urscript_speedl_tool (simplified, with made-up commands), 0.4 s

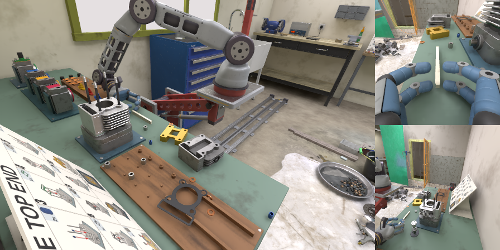R -216 419 778, 72 33 -61, -65 0 -76, 17, tips 18 -17 130, 18 16 130, -18 17 130, -18 -16 130. Camera 445, 4 53 85, 100 -7 0

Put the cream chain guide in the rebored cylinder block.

speedl(in_tool([-0.001, 0.000, 0.029, 0.00, -0.08, 0.01]), a=5)
rq_move(239)
set_thumb([0.000, 0.015, 0.000])
set_index([0.000, -0.008, 0.000])
set_middle([0.000, -0.014, 0.001])
set_ring([0.000, 0.009, 0.000])
